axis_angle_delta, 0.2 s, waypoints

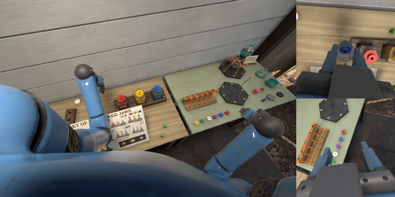R 447 -428 317, 58 -34 -74, -52 -86 -1, 68. L 466 429 251, 27 13 -95, 41 -91 -1, 36. Base. Camera 95 16 887, 49 12 -86, 24 -97 0

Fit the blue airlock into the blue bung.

right position: 0.0 0.0 0.0; gripper: 6.8
left position: 7.1 -8.9 1.0; rotation: -0.03 0.00 -1.00 16.7; gripper: 2.6
base: 0.0 0.0 0.0
